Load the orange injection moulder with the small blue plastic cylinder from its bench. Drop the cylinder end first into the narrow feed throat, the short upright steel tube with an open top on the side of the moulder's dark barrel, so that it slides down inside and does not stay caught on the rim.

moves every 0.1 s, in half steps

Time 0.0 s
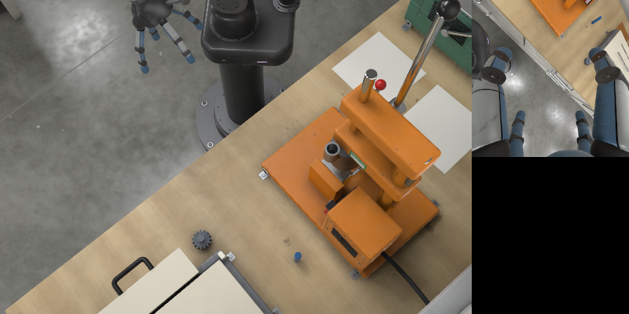C568 R439785432530590467425501434150t500414647i586500647m500586647r414500647e406790520

hold
R503504490t500506500i494500500m500494500r506500500
R506512478500502497500t500512500i489500500m500489500r511500500
R517526455499506496500t500511500i489500500m500489500r511500500
R525538437498510491500t500509499i490500499m500490499r510500499
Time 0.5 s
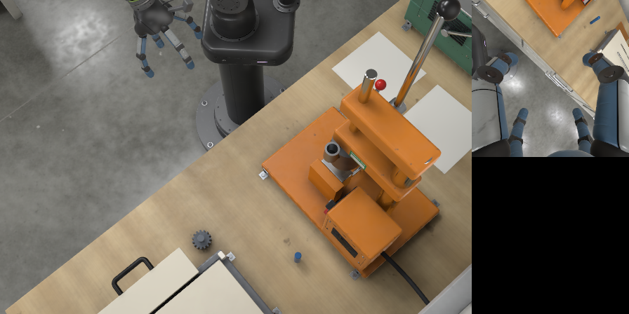C568 R441788427531589466424502435133t500426647i574500647m500575647r425500647e406790518

R535548417499512488500t500506500i489500500m500489500r511500500
R543554406499514486500t500505500i489500500m500489500r511500500
R549560399498516484500t500505500i488500500m500488500r512500500
R552562399498518484500t500507500i489500500m500489500r511500500
R555562400497520482500t500508500i489500500m500489500r511500500
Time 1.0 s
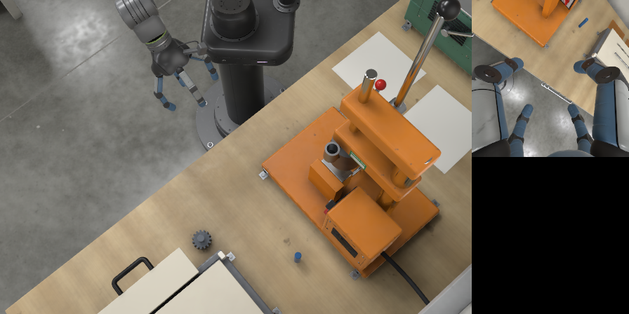C568 R451801406536585462417511444107t500435647i558500647m500558647r442500647e406791508

R556562401499520481500t500508500i488500500m500488500r512500500
R559562402497522480500t500508500i488500500m500488500r512500500
R560562403497522480500t500509500i488500500m500488500r512500500
R561562405496524478500t500509500i488500500m500488500r512500500
R563562406496524478500t500510500i489500500m500489500r511500500
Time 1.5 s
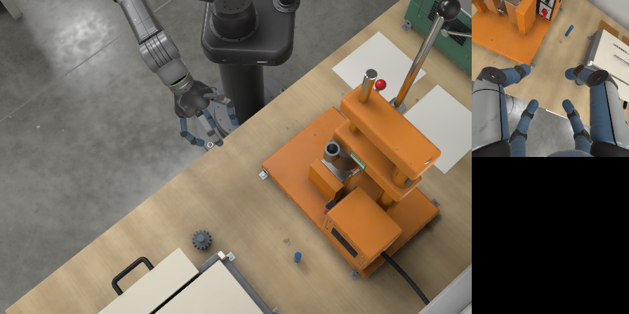C568 R464814384542579455412523459077t500448647i541500647m500541647r459500647e408793496

R563562406496524478500t500512500i494500500m500494500r506500500e517506445
R565562407496524478500t500512500i495500500m500495500r505500500
R565562407496524478500i499500500m500499500r501500500
R568562407496522478500t500507498i486500496m500486496r514500496
R568562407497522480500t500503500i499500500m500499500r501500500
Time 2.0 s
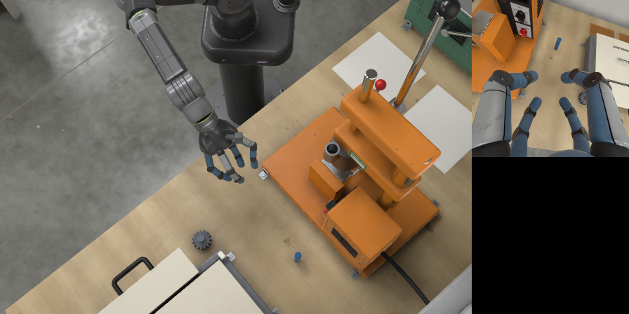C568 R479828363546571446411537474052t500463646i531500645m500531645r469500645e412795482

R569562409497522480500t500504499i495500499m500495499r505500499
R569562409497522480500t500511497i489500496m500489496r511500496
R571562410497522480500t500501501i504500501m500504501r496500501e552514429
R571562410497520482500t500498501
R571560410498520484500t500495502
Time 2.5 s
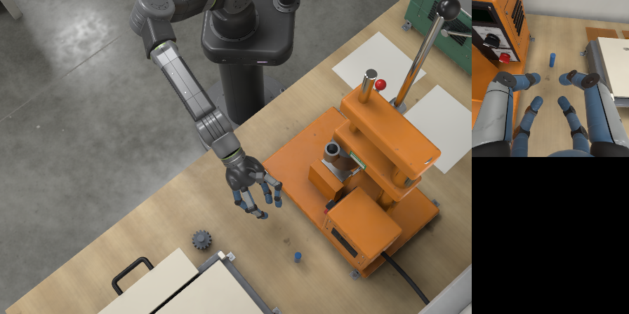C568 R494841343546564438414550487050t500466646i532500646m500532646r468500646e422799465

R568558414496518485500
R565554420498514487500
R554546435497512490500
R540534450
R525520469499506496500
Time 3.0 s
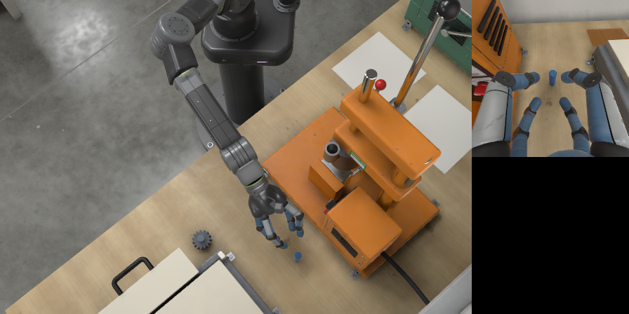C568 R506851328546559434418556494054t500465647i535500647m500535647r465500647e434806452

hold
hold
hold
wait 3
R502510493i499500500m500499500r501500500
R505522486t500504499i494500498m500494498r506500498
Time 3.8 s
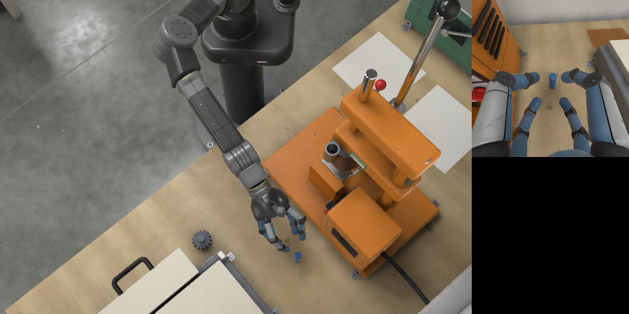C568 R507852327546559433418557495054t500465647i535500647m500535647r465500647e436807450

R509536478498500501500t500502500i497500500m500497500r503500500e517520482
R512542476i497500499m500497499r503500499e520524480
R512540476t500504499i494500499m500494499r506500499e520524480
R510534480t500504500i498500500m500498500r502500500
R508526484t500502500i497500500m500497500r503500500
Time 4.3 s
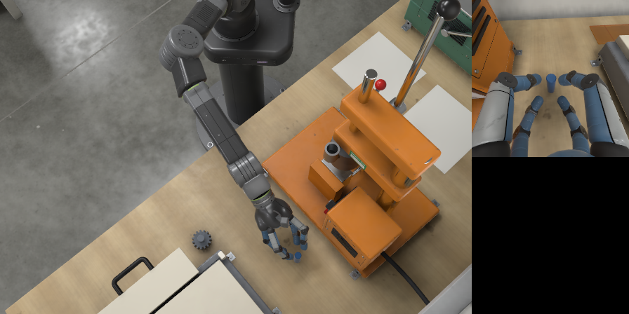C568 R509860322545559433418557494042t500470646i528500645m500528645r472500645e440813446

R507520490i501500501m500501501r499500501
Rt500501500i498500500m500498500r502500500
Rt500505499i493500498m500493498r507500498
Rt500501500i499500500m500499500r501500500
Rt500503499i495500499m500495499r505500499
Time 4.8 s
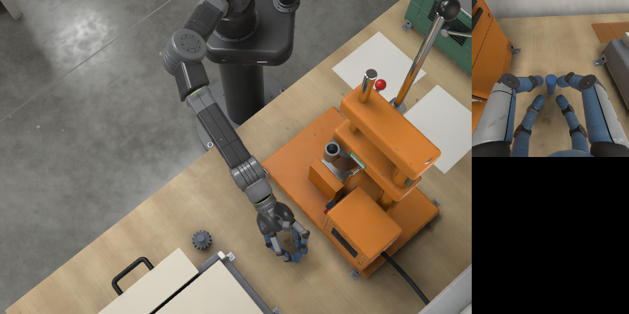C568 R510863321545559433418557494035t500473646i525500645m500525645r475500645e441815444

Rt500502501i499500502m500499502r501500502
Rt500503501i498500501m500498501r502500501
Rt500503501i497500501m500497501r502500501
Rt500504500i495500500m500495500r505500500
Rt500505500m500496500r504500500
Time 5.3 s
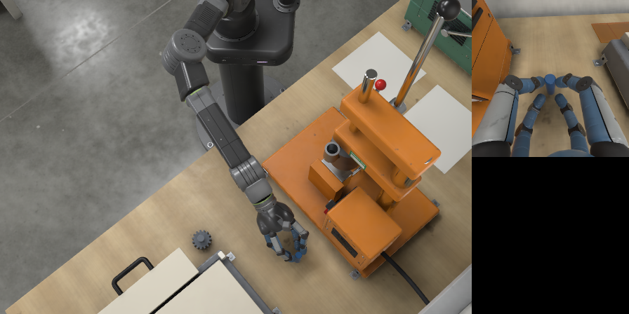C568 R510863321545559433418557494029t500477647i522500647m500522647r478500647e441815444

Rt500503499i496500498m500496498r504500498
Rt500505498i493500497m500494497r506500497
R500502500i493499496
Rt500505498i492498497m500494498r506500498
hold
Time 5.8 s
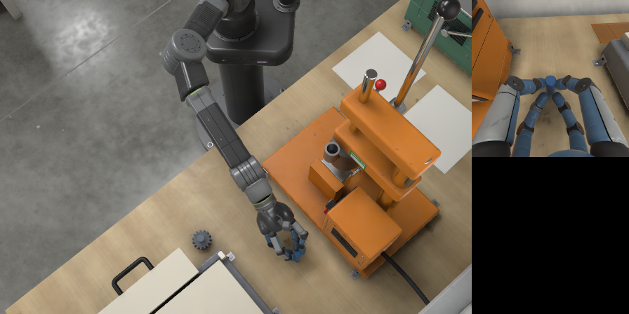C568 R510863321545559433418557494019t500480646i519502645m500515644r485500644e441815444

hold
R498486501m500499500r501500500
R496466505
R494436512500498500500
R491412519500494500500t500505498i495495498e487466520
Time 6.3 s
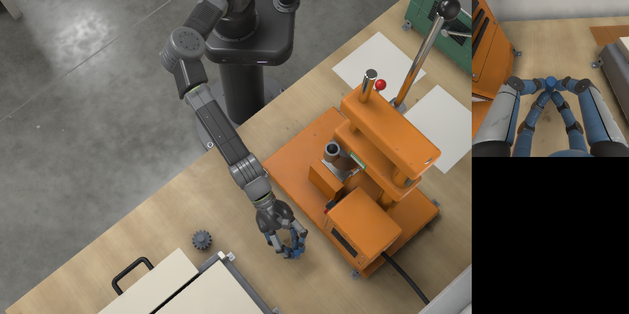C568 R509858322545559433418557494016t500480646i518503645m500512643r487500643e440813446

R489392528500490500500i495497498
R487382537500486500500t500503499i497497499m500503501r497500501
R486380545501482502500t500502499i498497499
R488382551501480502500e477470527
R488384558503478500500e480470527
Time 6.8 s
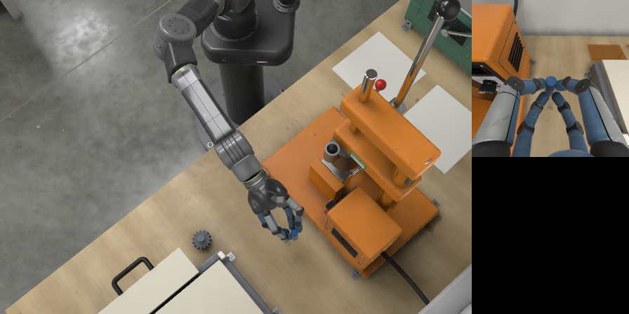C568 R507833330552559438419556486019t500480646i518503646m500515644r485500644e436805451

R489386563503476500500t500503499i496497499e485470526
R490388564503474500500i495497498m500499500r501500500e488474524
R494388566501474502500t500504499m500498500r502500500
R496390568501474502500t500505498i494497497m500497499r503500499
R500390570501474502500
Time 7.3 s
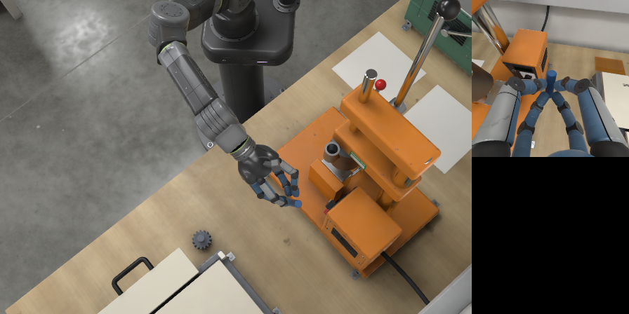C568 R506808345561560449422556472015t500483645i515501644m500514644r486500644e433799457

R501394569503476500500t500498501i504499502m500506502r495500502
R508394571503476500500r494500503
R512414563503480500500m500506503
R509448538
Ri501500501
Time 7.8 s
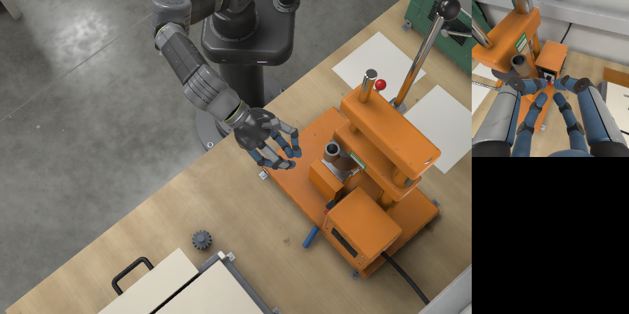C568 R507788359568561460427556460022t500481646i519500646m500519646r482500646e436794459

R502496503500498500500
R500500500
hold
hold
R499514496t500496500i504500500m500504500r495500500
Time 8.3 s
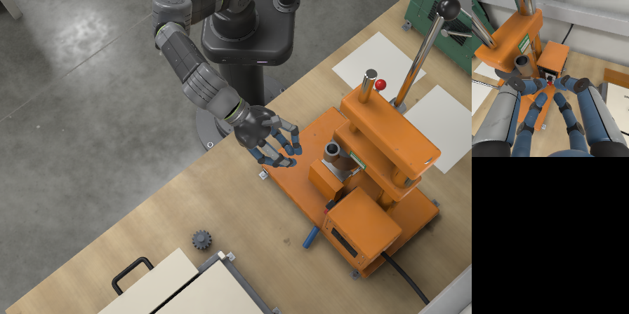C568 R507787360569562461427556460023t500481646i519500647m500519647r481500646e436794459

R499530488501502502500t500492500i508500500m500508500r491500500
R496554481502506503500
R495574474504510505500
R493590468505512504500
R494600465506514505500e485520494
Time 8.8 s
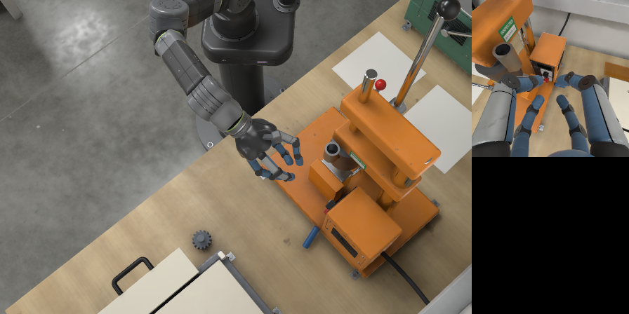C568 R506800355565564459424555464038t500473646i527500647m500527647r473500646e433797458

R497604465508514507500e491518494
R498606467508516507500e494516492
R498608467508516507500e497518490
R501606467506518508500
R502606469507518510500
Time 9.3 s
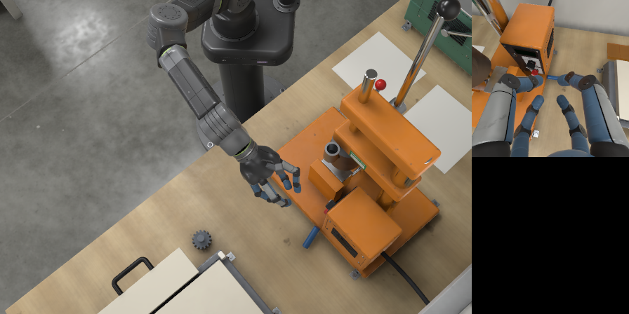C568 R505823347557569456418553477038t500473646i527500647m500527647r472500647e432801456

R503606470508518507500
R503608470508516507500
R507608472506514508500e515520479
R508602474505512506500e517518480
R506592478504512505500
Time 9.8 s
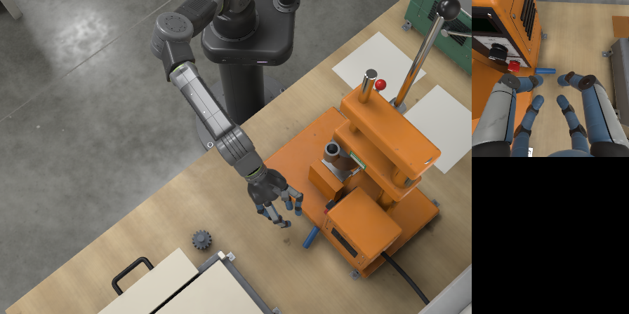C568 R506847341548575453413549489038t500473646i527500647m500527647r472500647e435806451

R505572484502510503500
R504550489502506503500
R502528493
hold
hold
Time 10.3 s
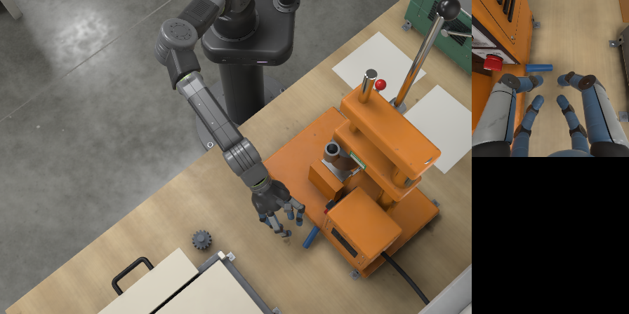C568 R507857338544576453412547494038t500473646i527500647m500527647r472500647e436809449

hold
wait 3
R511506492
R521514482
R534524472
R538528467
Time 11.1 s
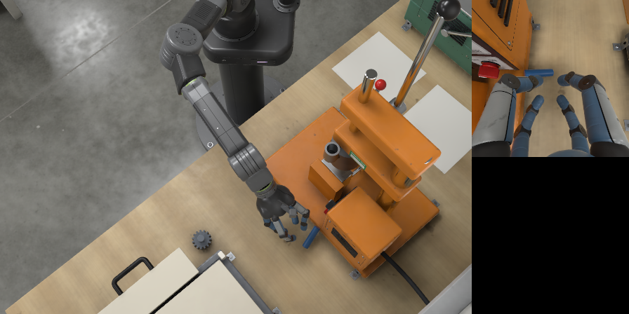C568 R511860335544576453412547494038t500473646i527500647m500527647r472500647e440811446

R536530468
R530530470
R522528479
R515522484
R510518487
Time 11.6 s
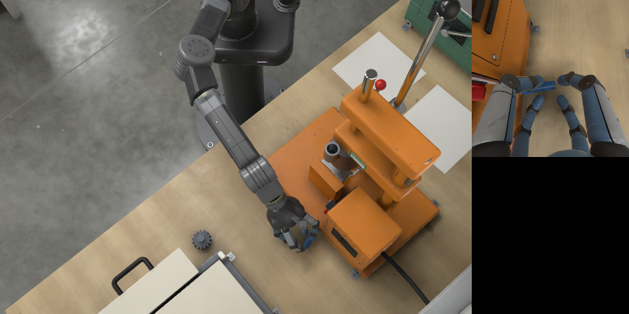C568 R516866330544576453412547494038t500473646i527500647m500527647r472500647e447817441

R510514490
R507512492
hold
hold
Rt500502500i498500500m500498500r502500500
R501500502t500502499i495500498m500495498r504500498
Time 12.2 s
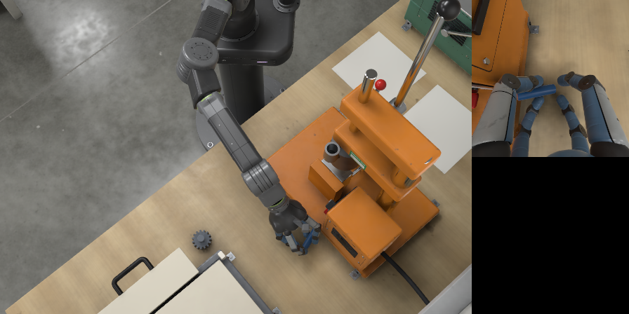C568 R517868328544576453412547494037t500474646i526500647m500526647r473500646e449819440

Rt500505498i491500497m500491497r508500497
Rt500505498i492500497m500492497r508500497
Rt500499501i502500501m500503501r499500501
Rt500499501i500500501m500501501r499500501
Rt500498502i503500502m500503502r497500502
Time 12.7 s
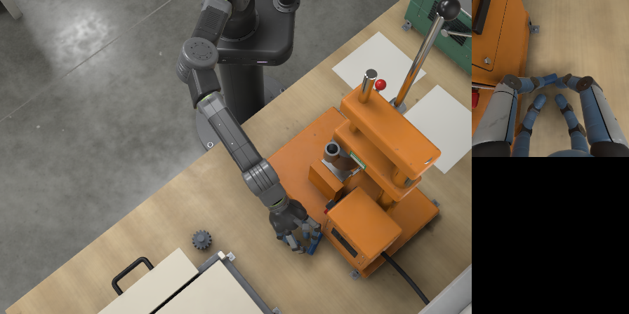C568 R518868328544576453412547494031t500476646i522500646m500522645r477500645e449819440

R500502500t500500501i499500500
Rt500504499i495500498m500494498r505500499
Rt500503500i499500501m500498501r502500501
Rt500503499i497500499m500497499r503500499
R503500500t500500501i502500502m500502502r499500501
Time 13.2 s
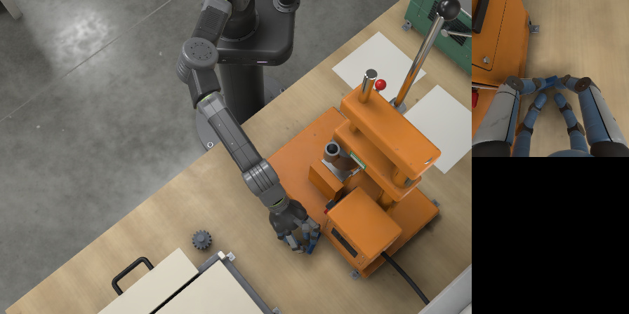C568 R518868328544576453412547494025t500479646i519500646m500520646r480500646e449819440

Rt500501499i498500499m500498499r503500499
Rt500503499i495500498m500495498r505500498
R500500500t500499500i501500500m500499500r499500500
Rt500502500i497500499m500497499r502500499
Rt500503499i496500499m500496499r504500499
Ri495500498m500495498
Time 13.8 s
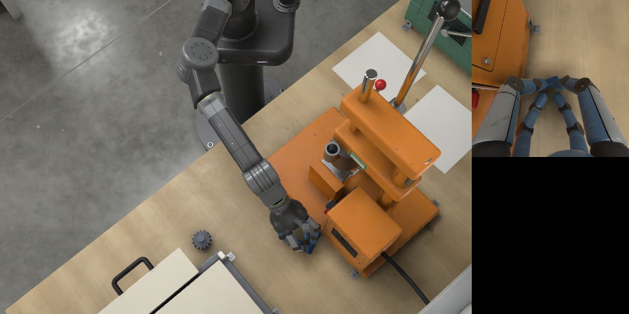C568 R518868329544576453412547494019t500481645i517500645m500516645r482500645e449819440

Rt500499501i503500502m500503502r498500502
Rt500499501i502500501m500501501r498500501
Rt500502499i497500499m500497499r502500499
Rt500500501i502500501m500503501r498500501
Rt500499501
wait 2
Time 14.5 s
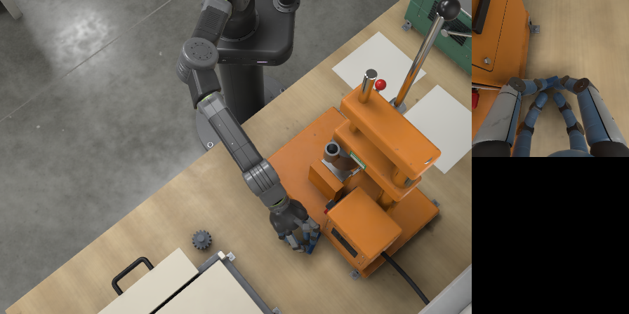C568 R518868329544576453412547494022t500481646i518500646m500519646r481500646e449819440

R495490506
R487478510499500498500
R476460505494498495500
R470450497490496493500
R467446479484494489500
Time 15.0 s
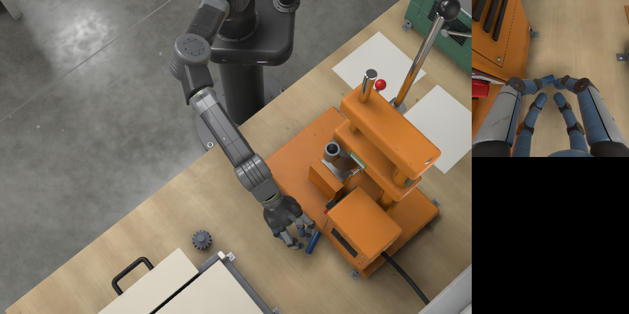C568 R514861329547573450414549491022t500481646i518500646m500519646r481500646e445817442

R472450466483494488500
R479462461487496490500
R483472468491496494500
R491484482495498496500
hold
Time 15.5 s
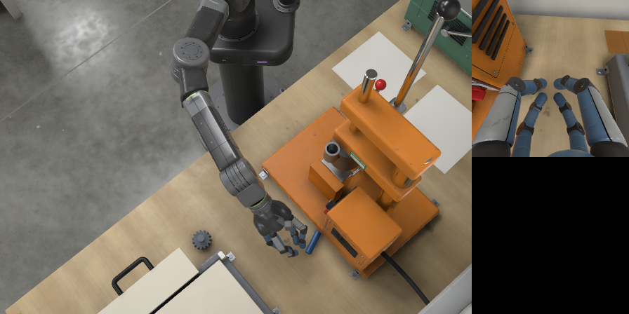C568 R510854322553566446417553484022t500481646i518500646m500519646r481500646e444821441

hold
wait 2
Rt500503500i501500501m500500501r500500501
Rt500514500i497501501m500496501r503501501
Rt500533493i501502506m500501506r498502506
Rt500542486i503504508m499503508r493502509
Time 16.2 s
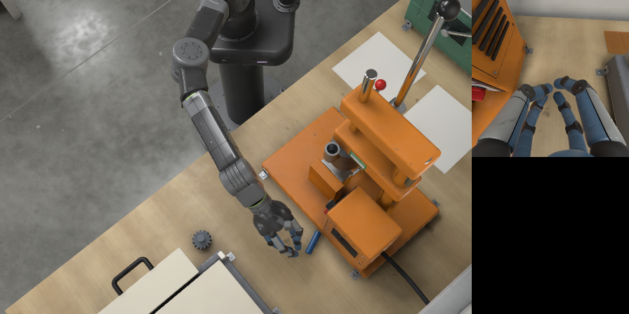C568 R510854322553565446417554484001t500502645i519501650m500519651r480501650e444821441

Rt500535483i503503506m499503506r499502506
Rt500519489i500502503m499498502r501501503
Rt500508494m500496500
Rt500502498i498500500m500495499r502500499
Rt500499500i495499492m500487491r508499492
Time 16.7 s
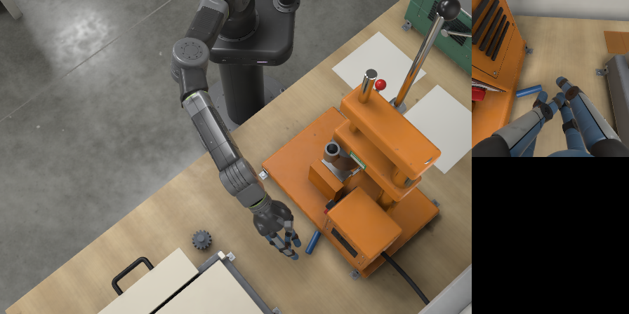C568 R510854322553565446417554484000t500520638i521504655m499527656r480502655e444821441

Rt500491505i495497476m500489475r504498476
Rt500480510i502496460m501493459r497498460
Rt500479510i508497465m501500459r491498465
Rt500481509m501496467
Ri505500492m500503488r495500492
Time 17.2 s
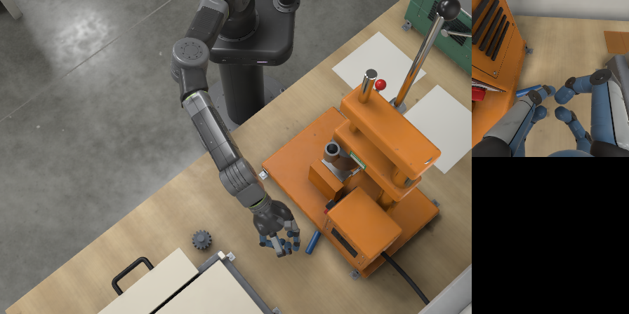C568 R510854322553565446417554484005t500501646i520500613m500522611r480500613e444821441

Rt500498500i504500497m500503497r496500497
Ri502500496m500501498r498500496
R507504500499498498500
R519510499496492498500m500499498
R533520498492484496500
R546528495488476494500
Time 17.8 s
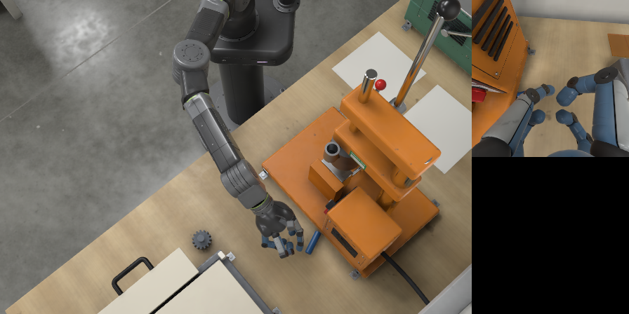C568 R513855322556564447418554480008t500500646i523500608m500523609r477500608e445823441

R550536497487476492500
R551540502491482494500e514534489
R545540507493488498500e509514496
R534538509e504500499
R519528509
